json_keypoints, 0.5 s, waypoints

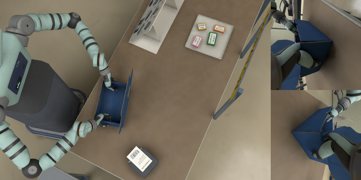R 534 -114 825, 55 -10 -83, 13 99 -3, 8, tips 10 31 102, 17 50 103, 4 52 104. L 531 115 807, 57 9 -82, -7 100 6, 5, tips 10 -32 103, 17 -48 104, 3 -49 104. Base. Camera 838 -368 2422, -11 28 -95, 98 19 -6
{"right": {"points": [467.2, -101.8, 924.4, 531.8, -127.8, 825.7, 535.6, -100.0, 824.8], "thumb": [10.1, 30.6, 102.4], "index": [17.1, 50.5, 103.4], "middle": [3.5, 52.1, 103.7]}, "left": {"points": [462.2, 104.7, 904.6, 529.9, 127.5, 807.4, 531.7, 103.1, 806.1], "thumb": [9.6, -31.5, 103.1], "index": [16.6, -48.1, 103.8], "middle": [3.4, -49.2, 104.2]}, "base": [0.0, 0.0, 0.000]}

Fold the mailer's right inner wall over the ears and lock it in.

{"right": {"points": [467.5, -109.7, 917.5, 535.2, -125.8, 819.2, 537.0, -105.9, 819.2], "thumb": [13.5, 55.6, 91.1], "index": [16.3, 34.4, 97.2], "middle": [4.1, 42.1, 100.4]}, "left": {"points": [463.0, 105.0, 898.3, 530.9, 125.2, 800.9, 532.2, 105.3, 799.8], "thumb": [14.8, -49.1, 96.1], "index": [16.9, -39.6, 100.7], "middle": [3.6, -45.5, 102.9]}, "base": [-0.1, 0.1, 0.000]}
